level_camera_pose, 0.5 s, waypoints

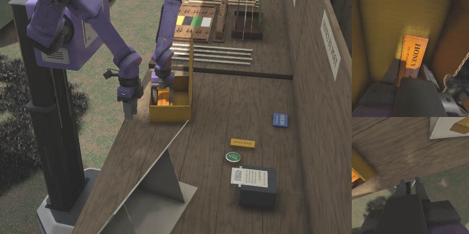R -155 849 1264, 0 100 0, -33 0 -94, 27. L -51 993 1590, 0 100 0, -100 0 0, 58. Base. Camera 1011, 0 56 83, 100 0 0
R461712566500600500467500406027 L487748648500600500400500500058 B500500500

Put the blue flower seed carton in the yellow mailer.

L486720645500600500400500495058
